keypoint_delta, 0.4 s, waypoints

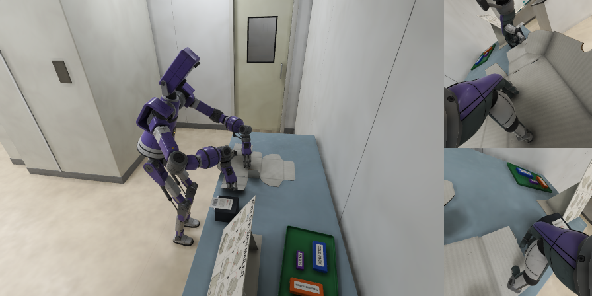R 18 957 1067, -7 98 16, 39 18 -91, 28, tips 16 15 107, 17 74 107, 6 43 74, -10 40 66. L 122 979 1343, 1 100 -1, -2 1 100, 87, tips 15 3 125, 21 -98 126, 3 -99 125, -12 -100 122. Base. Camera 995, -2 54 84, 100 4 0

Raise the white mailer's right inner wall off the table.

R500536496499499504502501496t500500500i499504501m500500500r500500500 L499514503498499499497501508t500498500i500500500m500498501r500500500 B500500500
